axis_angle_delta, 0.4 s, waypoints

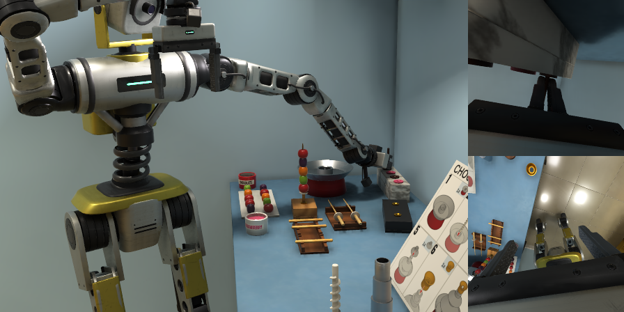R 342 0 458, 0 0 -100, 0 -100 0, 110. L 38 888 79, -19 90 -39, -98 -20 0, 7. Base. Camera 1277 -470 586, -83 50 -25, 53 85 -5

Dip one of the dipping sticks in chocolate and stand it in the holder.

right position: 0.0 0.0 0.0
left position: 0.0 0.0 0.0; gripper: 2.8
base: 0.0 0.0 0.0
